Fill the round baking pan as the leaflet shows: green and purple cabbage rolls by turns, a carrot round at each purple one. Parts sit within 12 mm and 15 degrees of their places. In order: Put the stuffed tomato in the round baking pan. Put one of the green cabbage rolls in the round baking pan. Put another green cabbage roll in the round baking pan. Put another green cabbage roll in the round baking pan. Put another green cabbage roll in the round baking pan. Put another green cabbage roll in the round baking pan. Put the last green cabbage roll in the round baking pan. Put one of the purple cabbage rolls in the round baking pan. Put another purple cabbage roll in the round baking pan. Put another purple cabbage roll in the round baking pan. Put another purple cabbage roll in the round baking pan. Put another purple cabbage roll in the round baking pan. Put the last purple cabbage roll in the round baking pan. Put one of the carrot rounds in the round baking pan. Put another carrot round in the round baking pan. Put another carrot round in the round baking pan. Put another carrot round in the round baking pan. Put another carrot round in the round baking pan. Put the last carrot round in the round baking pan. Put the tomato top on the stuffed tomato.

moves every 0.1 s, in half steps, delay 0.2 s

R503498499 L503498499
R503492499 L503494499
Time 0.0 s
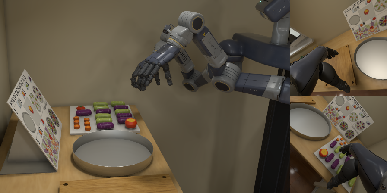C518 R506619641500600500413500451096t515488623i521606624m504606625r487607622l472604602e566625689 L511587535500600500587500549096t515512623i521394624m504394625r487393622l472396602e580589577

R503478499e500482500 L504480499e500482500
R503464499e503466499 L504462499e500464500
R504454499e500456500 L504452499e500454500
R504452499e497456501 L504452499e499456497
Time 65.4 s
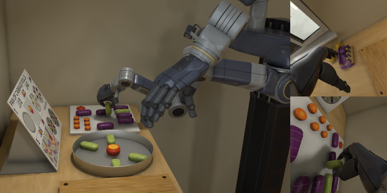C518 R461650645513581557402500522013t515528624i515566625m506545562r490543556l478542551e541643641 L515573430500600500591500542096t515512623i521394624m504394625r487393622l472396602e540560503

hold
hold
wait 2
R502506501
R501512498
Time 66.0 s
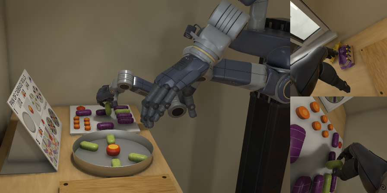C518 R460650645514579560402500522013t515528624i515566625m506545562r490543556l478542551e541643641 L515573430500600500591500542096t515512623i521394624m504394625r487393622l472396602e540560503

R499512491
R497510484e493496502
R496510480501500498500
R496512475498500493500
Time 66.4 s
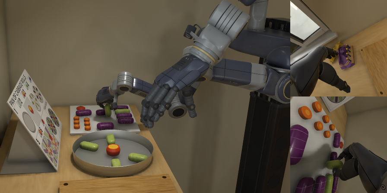C518 R460652643513579560402500522012t515528624i515566625m506545562r490543556l478542551e541643641 L515573430500600500591500542096t515512623i521394624m504394625r487393622l472396602e540560503

R494516473496500486500
R493516472497500484500
R494516475495500484500
R494516479495500484500
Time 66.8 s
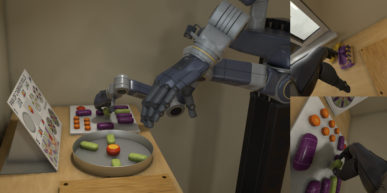C518 R459655638520578559403508522012t515528624i515566625m506545562r490543556l478542551e535641640 L515573430500600500591500542096t515512623i521394624m504394625r487393622l472396602e540560503

R495516484497500484500
R496516486496500488500
R499512491496500492500
R499508496497500495500
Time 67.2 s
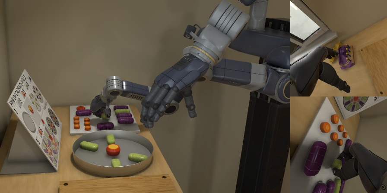C518 R457659633529577557404520521012t515528624i515566625m506545562r490543556l478542551e530638638 L515573430500600500591500542096t515512623i521394624m504394625r487393622l472396602e540560503

R501504498
hold
hold
R502498501497500501500t500504499i501495499
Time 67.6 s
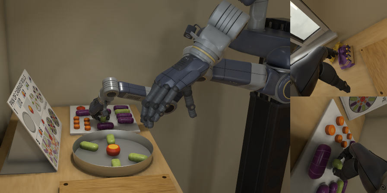C518 R457661632532577556405524521012t515528624i515566625m506545562r490543556l478542551e529638637 L515573430500600500591500542096t515512623i521394624m504394625r487393622l472396602e540560503

R504496501494502504500t501500500i500499500
R504494501487504508500t500498500i500502500
R503494503481504513500t500497500i500503500
R504484506475506517500t500497500i500504500
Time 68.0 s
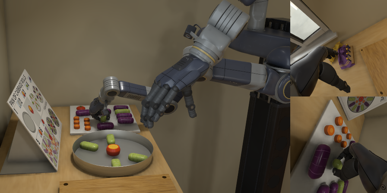C518 R457661632529582549405521521015t515526624i515567625m506545563r490543556l478542551e530639638 L515573430500600500591500542096t515512623i521394624m504394625r487393622l472396602e540560503

R504476506470506519500t500493500i500507500m500499503r500499502l500499501
R506468508470506521500m500499507r501497503l501497503
R507466511469504523500i500505500m500499508r500499505l500499504
R506474515467504523500i500502500m500500506r500499503l501499503
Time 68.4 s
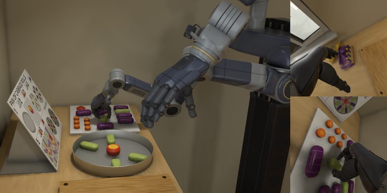C518 R457657633520593531403513522024t515520624i515574625m506544566r490542557l478540552e536642638 L515573430500600500591500542096t515512623i521394624m504394625r487393622l472396602e540560503

R506488519468504519500m500500505r500501505l500501504
R506496519473502516500r500499505l501499504
R506498519478500516500r500499505l501499504
R504498512485500512500m500500501
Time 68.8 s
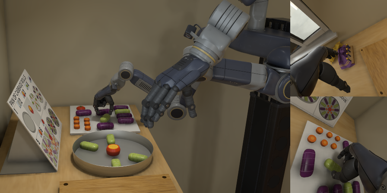C518 R458654635506600508403504522026t515518624i515576625m506543573r490541563l478540557e544645637 L515573430500600500591500542096t515512623i521394624m504394625r487393622l472396602e540560503

R504500508492500506500l500500501
hold
hold
hold
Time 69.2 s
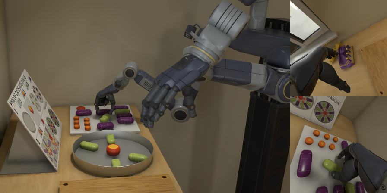C518 R458654637500600500402500522026t515518624i515576625m506543574r490540566l479539559e547647636 L515573430500600500591500542096t515512623i521394624m504394625r487393622l472396602e540560503

R504506499500502500500e506502502
R507516498499504502500e513504498
R507526498
R504532499
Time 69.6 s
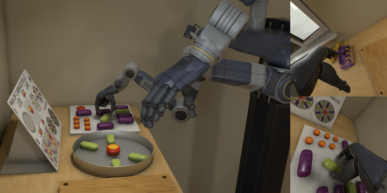C518 R458656637500600500403500523026t515518624i515576625m506543574r490540566l478539559e549647636 L515573430500600500591500542096t515512623i521394624m504394625r487393622l472396602e540560503

R502526501
R502516501
R502506501
hold
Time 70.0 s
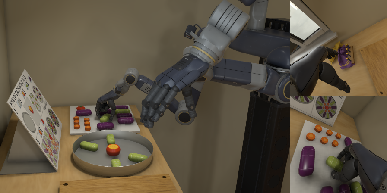C518 R459661637499600500403500523026t515518624i515576625m506543574r490540566l478539559e552648633 L515573430500600500591500542096t515512623i521394624m504394625r487393622l472396602e540560503

hold
Rt500504500i500495500
hold
Rt500504500i500495500
Rt500503500i500494500
